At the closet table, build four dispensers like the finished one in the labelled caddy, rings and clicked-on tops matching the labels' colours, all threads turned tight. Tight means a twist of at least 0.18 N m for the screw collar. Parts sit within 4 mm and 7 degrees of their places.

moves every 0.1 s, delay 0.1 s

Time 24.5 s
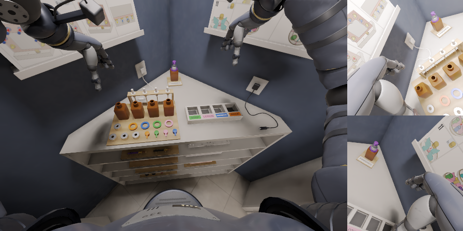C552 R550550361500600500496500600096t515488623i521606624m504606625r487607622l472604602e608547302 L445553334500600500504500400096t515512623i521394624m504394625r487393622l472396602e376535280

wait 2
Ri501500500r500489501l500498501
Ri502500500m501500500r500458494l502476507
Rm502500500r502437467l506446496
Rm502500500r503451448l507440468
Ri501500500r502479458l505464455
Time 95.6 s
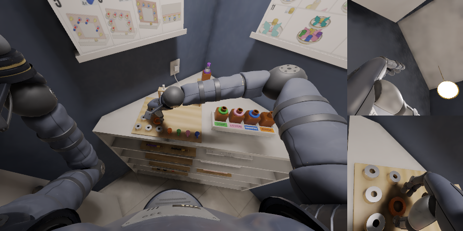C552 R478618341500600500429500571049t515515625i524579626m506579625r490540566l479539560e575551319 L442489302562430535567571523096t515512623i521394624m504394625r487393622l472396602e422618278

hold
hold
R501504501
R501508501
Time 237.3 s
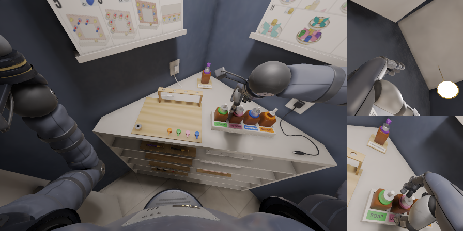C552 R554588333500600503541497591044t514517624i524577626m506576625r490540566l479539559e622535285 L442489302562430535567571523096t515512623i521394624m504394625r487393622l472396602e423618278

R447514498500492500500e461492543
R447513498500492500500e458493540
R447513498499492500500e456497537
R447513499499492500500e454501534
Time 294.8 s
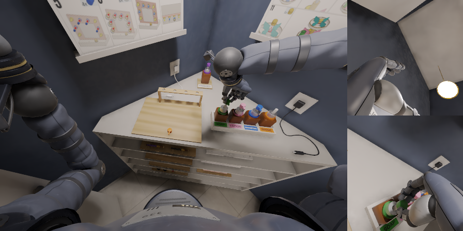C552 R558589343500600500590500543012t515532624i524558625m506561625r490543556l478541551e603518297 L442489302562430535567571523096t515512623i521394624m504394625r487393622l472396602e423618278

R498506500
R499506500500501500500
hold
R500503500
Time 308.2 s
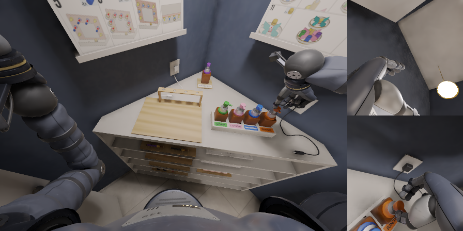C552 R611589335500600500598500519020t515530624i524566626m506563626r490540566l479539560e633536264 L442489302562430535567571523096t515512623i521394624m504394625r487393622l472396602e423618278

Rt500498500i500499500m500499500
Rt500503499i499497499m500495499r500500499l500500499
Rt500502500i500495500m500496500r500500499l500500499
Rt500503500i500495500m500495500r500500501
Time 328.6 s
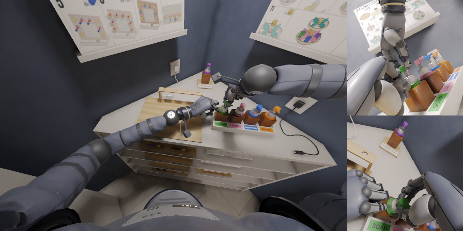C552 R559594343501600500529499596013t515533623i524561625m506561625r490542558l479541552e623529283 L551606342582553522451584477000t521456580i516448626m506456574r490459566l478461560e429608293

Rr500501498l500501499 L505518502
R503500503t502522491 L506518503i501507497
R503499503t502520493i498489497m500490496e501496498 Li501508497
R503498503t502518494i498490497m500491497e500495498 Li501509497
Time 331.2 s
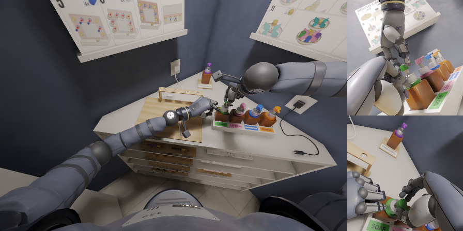C552 R559594343501600500529499596021t515529624i523566626m506565625r490539562l479539555e623528283 L550606342582553522452585477000t521456580i520445627m506456574r490459566l478461560e430609292

Ri500494499m500495500r500501503 Li500517493
Rt500505498m500497498 Li505522491
Rt502520493i498489496m499490495r500500498l501501498 Li505523490
R503503502t504532485i497483493m499484492r500500497 Li505524490
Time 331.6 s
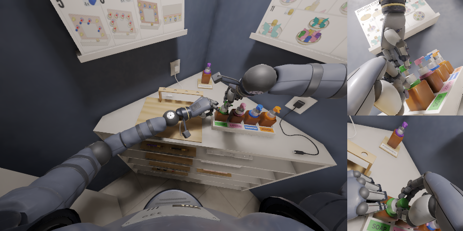C552 R559594343501600501529499596014t515532624i524561626m506561625r490540565l478539559e623528283 L550606342582552522452585477000t521456580i516446626m506456574r490459566l478461560e430609292

Rt504535483i497481492m499483491r500500497l501501497
Rt503528488i497484494m500486493r500500497 Li505525489
Rt503523491i497487495m500488495r500500497l501500498 Li506525489
Rr500500497l500500498 Li505523490
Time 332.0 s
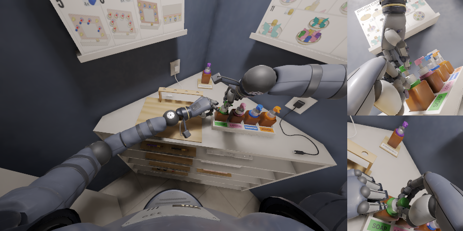C552 R559594343501600501529499596012t515533623i524560625m506560624r490540561l479540555e623528283 L551606342582552522452585477000t521456580i516447626m506456574r490459566l478461560e430609292

Rt503528488i497485494m499487494r500500497l500500498 Li505524489
R503500503t503526489l500500498 Li506525489
R503499503t503525490i498486495m499488495r500501497l500501498
Rt503528488i498485494m500487494 Li506526488
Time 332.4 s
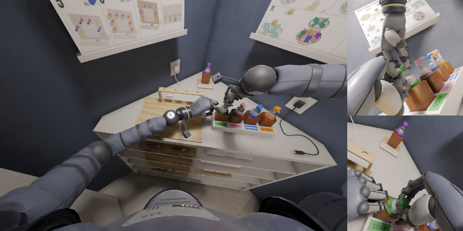C552 R559594343501600500529499596012t515533623i524560625m506560625r490540558l479540553e623528283 L551606342582552522452585477000t521456580i516447626m506456574r490459566l478461560e430609292

R503498502t504531486i497483494m500485493l500501499 Li506527487
R503497502t504535483i496482493m499484492r499501499l500501499 Li507528487
Ri496481492 Li507528486
R503496503t504534483m499483491r500502499 Li507528486
hold
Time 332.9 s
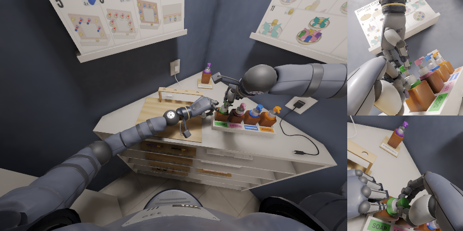C552 R559594343501600500529500596011t515534623i523561625m504560625r490542556l478542551e623528282 L551605342582552522452585477000t521456580i517449626m506456574r490459566l478461560e430608292

R503495503 Li507529485
hold
hold
Li508529484
hold
Li508530484
Li508530483
Li508531483
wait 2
R503494503
R503493503
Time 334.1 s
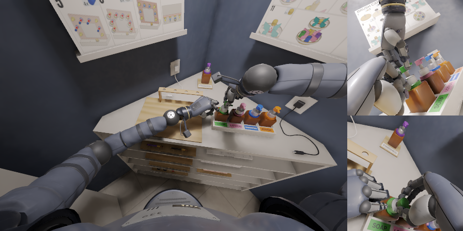C552 R559594343500600500529500596011t515534623i523561626m504560625r490543556l478542551e623528282 L551605342582552522452585477000t521456580i517450625m506456574r490459566l478461560e430608292

R503492503
hold
R503491503
hold
R503494502
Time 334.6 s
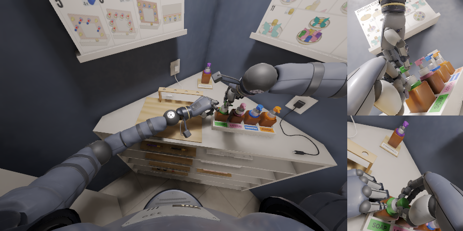C552 R559592343501600501529499596010t515534623i523561625m504559624r490543556l478542551e623527282 L551605342582552522452585477000t521456580i517450625m506456574r490459566l478461560e430608292

R503501502t503527488i498484494m502488494
R502502503t502523491i498486495m502490496
R502502503m501490495
hold
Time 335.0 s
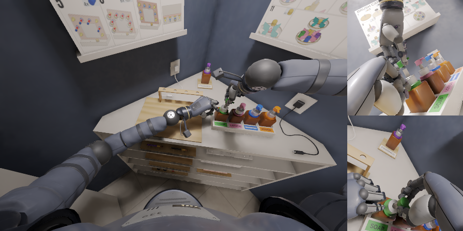C552 R559590343501600501529499596012t516534623i524561625m506560625r490543556l478542551e623527282 L551605342582552522452585477000t521456580i517450625m506456574r490459566l478461560e430608293

hold
hold
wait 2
R502503503
hold
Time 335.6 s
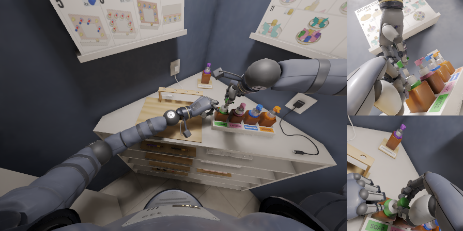C552 R559590343501600501529499596012t515534624i524561625m506560624r490543556l478542551e623527282 L551605342582552522452585477000t521456580i517450625m506456574r490459566l478461560e430608293

hold
hold
L503515501
L501510500
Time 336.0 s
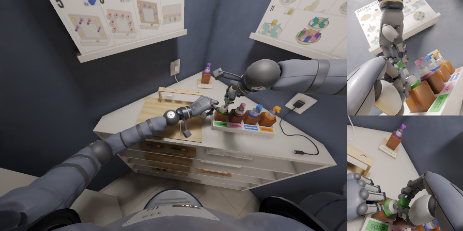C552 R559591343501600501529499596012t515534624i524561625m506560624r490543556l478542551e623527282 L551605342582553522452585477000t521456580i517450625m506456574r490459566l478461560e429608293

Rt503524490i498487495 L500504500
L498500499
L494495497i504514491
R500500500500502500500 L489491496i502506497
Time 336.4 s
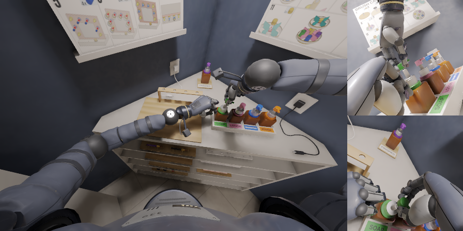C552 R559591343500600500529500596011t516534623i525561625m506560624r490543556l478542551e622527281 L549604341581555521450583476000t521457581i520468617m506456574r490459566l478461560e424602296

R500500500500513500500 L479489493i499495503
R499500500500525500500 L471492489i498488506
R498500500500530500500e476486524 L473494490i499492503
R498500500500531500500 L481496493
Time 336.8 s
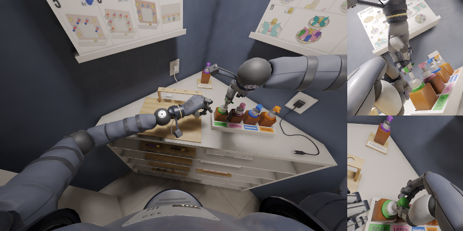C552 R559591343500600500556500583011t516534623i525561625m506560624r490543556l478542551e616524288 L539600337581555521450583476000t521456580i518455623m506456574r490459566l478461560e413597296

R500500500500532500500 L491498496i499498501
R501501500500532500500
R500501500500532500500 Li499498501
R499501500500529500500t503526489i497486495m499488495
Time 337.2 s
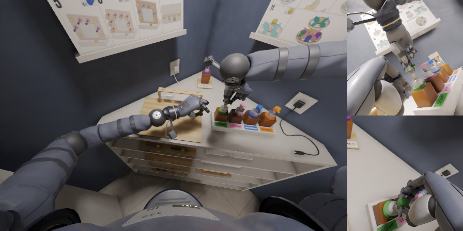C552 R559591343500600500588500548011t516534623i525561625m506560624r490543556l478542551e606521297 L537600336581555521449583476000t521456580i517453624m506456574r490459566l478461560e411596295

R499500500500518500500
R500500500499507500500t504527488i497485494m500488494
hold
Rt503524490i497487495m500489495
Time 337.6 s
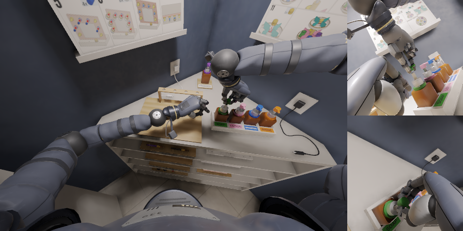C552 R559591343500600500595500532011t517534623i525561625m506559624r490543556l478542551e603522299 L537600336581555521450583476000t521456580i517453624m506456574r490459566l478461560e411597295

hold
hold
R499499499
R499498498
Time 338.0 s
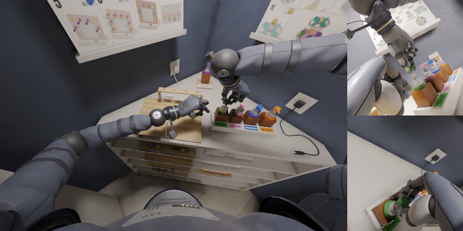C552 R559591343500600500595500533011t517534623i525561625m505559624r490543556l478542551e603521299 L537600336581555521450583476000t521456580i517453624m506456574r490459566l478461560e411597295

R499499498 L500500500
R499500499
R499500499
hold
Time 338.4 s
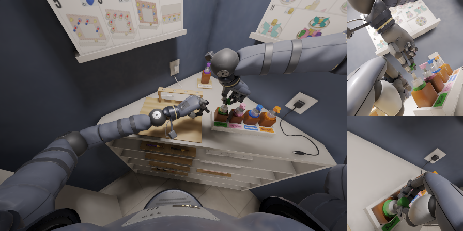C552 R558591342500600500594500533011t517534623i525561625m505559624r490543556l478542551e603521299 L537600336581555521450583476000t521456580i517453624m506456574r490459566l478461560e411597295

hold
R500500499502499499500e498496499
R499501499504499499500t501523490m501490495
R499501498506499499500
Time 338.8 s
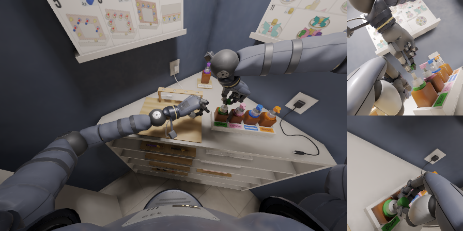C552 R558591342501600502594498534011t517534623i525561625m505559624r490543556l478542551e603520299 L537600336581555521450583476000t521456580i517453624m506456574r490459566l478461560e411596295

R499501498506498498500
R499502498505498498500
R500505499
R500507500
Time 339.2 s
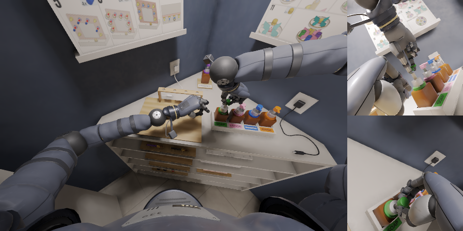C552 R558592342503600509593494535011t517534623i525561625m506560624r490543556l478542551e603520299 L537600336581555521449583476000t521456580i517453624m506456574r490459566l478461560e411596295

R500507500
R500505500
hold
hold
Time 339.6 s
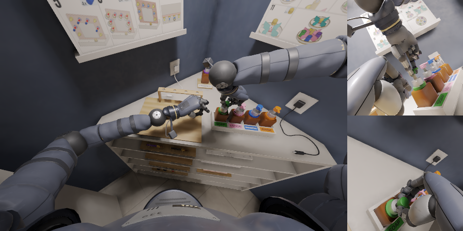C552 R558594342503600509593494535011t517534623i525561625m506560624r490543556l478542551e602521300 L537600336581555521449583476000t521456580i517453624m506456574r490459566l478461560e411596295

R500500500500501500500
R500500500500504500500t501519493i497489496m500492496
R499500500500506500500t501513496i498492498m500494498
Rt500505499i499497499m500498499
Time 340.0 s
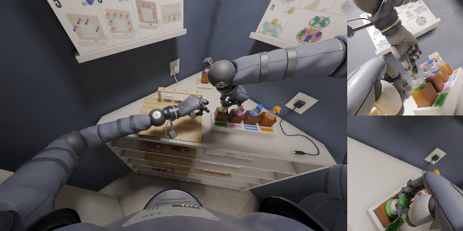C552 R558594342503600509595494531012t517534623i525561626m506560625r490543556l478542551e601521301 L537600336581555521449583476000t521456580i517453624m506456574r490459566l478461560e411596295

Rt500499500i500501500m500501500
Rt500499500i500502500m500502500
Rt500497500i500503500m500503500
Rt500496500i500503500m500503500
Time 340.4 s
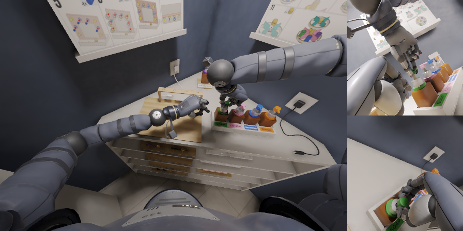C552 R558594342503600509595494530017t517531624i525564626m506563625r490543556l478542551e601521301 L537600336581555521449583476000t521456580i517453624m506456574r490459566l478461560e411596295

Rt499492500i499508499m500509500r500498504l500500503
Ri499506499m500507500l500499503
Ri499504500r500498507l501498506
Rl500499503
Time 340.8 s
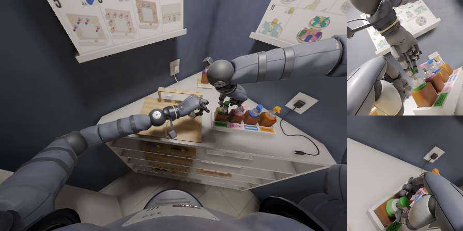C552 R558594342503600509595494530032t516524624i524571625m506571625r490541561l478540555e601521301 L537600336581555521450583476000t521456580i517453624m506456574r490459566l478461560e411596295

Rr500500504l500500503
Rt499499501r500500502l500500502
Rr500500502
hold
Rl501500501
hold
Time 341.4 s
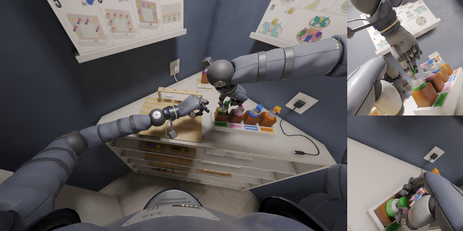C552 R558594342503600509595494530033t515523625i524571626m506571625r490540566l479540559e601521301 L537600336581555521449583476000t521456580i517453624m506456574r490459566l478461560e411596295

Rl500499501
R500499500
R500494500
R501489500499500501500
R501486501495500502500
R501487502491500503500t500505500i500495500m500497501
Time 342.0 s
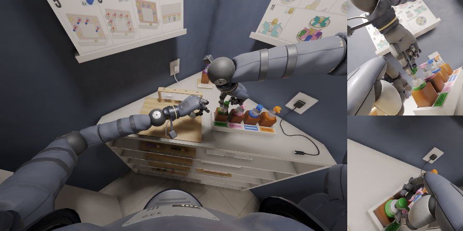C552 R558591342502600508595496530033t515523625i524571626m506571625r490540566l478539560e602520299 L537600336581555521450583476000t521456580i517453624m506456574r490459566l478461560e411596295

R503492503493500502500t500506500i500489500m500490501
R505497504t500506500i500494500m500490500
R504499503t500505500i500494500
R502500501t500505500
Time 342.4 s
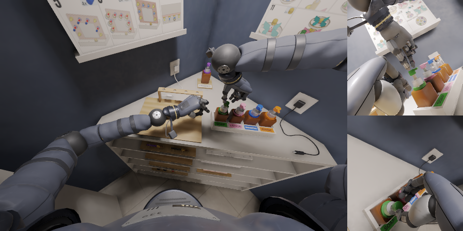C552 R559588343500600500595500530018t515529625i524563626m506561626r490540566l478539560e603520298 L537600336581555521450583476000t521456580i517453624m506456574r490459566l478461560e411596295

Rt500503499i499497499m500498499
Rt501508498i499495499m500495499r500500498l501501498
Rt500505500i500495500m500496500r499500500l501500500
Rt500502501m500496501r500500501
